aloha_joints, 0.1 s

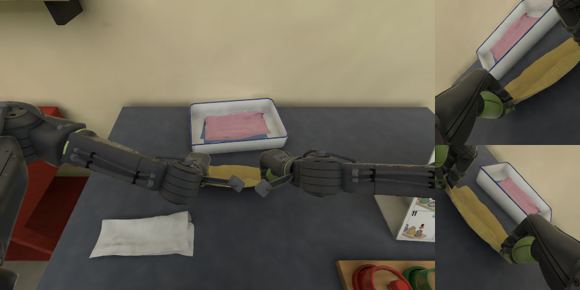R joints 73 56 -97 135 29 -66 74, 395 -137 66, 6 2 -100, 95 31 6, 0, tips 13 37 126, 17 49 125, 5 48 126, -13 47 122, -28 49 109. L joints 84 27 -109 128 32 -86 105, 392 41 62, 6 0 -100, -99 9 -6, 0, tips 13 -37 126, 17 -51 126, 4 -51 126, -13 -47 121, -28 -49 109. Torso joints 405. Base. Head 0 50. Camera 100 -1 569, 64 0 -77, 0 -100 0
[1.459, 0.466, -1.896, 2.239, 0.560, -1.508, 1.840, 0.00, 0.013, -0.037, 0.126, 0.017, -0.051, 0.126, 0.004, -0.051, 0.126, -0.013, -0.047, 0.121, -0.028, -0.049, 0.109, 1.278, 0.973, -1.701, 2.353, 0.506, -1.159, 1.294, 0.00, 0.013, 0.037, 0.126, 0.017, 0.049, 0.125, 0.005, 0.048, 0.126, -0.013, 0.047, 0.122, -0.028, 0.049, 0.109, 0.405, 0.000, 0.000, 0.000, 0.000, 0.873]

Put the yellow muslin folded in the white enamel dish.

[1.469, 0.468, -1.885, 2.239, 0.576, -1.508, 1.832, 0.00, 0.017, -0.063, 0.116, 0.019, -0.036, 0.120, 0.004, -0.043, 0.123, -0.013, -0.047, 0.121, -0.028, -0.049, 0.109, 1.291, 0.976, -1.694, 2.353, 0.527, -1.161, 1.285, 0.00, 0.017, 0.064, 0.115, 0.019, 0.036, 0.120, 0.005, 0.041, 0.123, -0.013, 0.048, 0.122, -0.027, 0.050, 0.109, 0.405, 0.000, 0.000, 0.000, 0.000, 0.873]
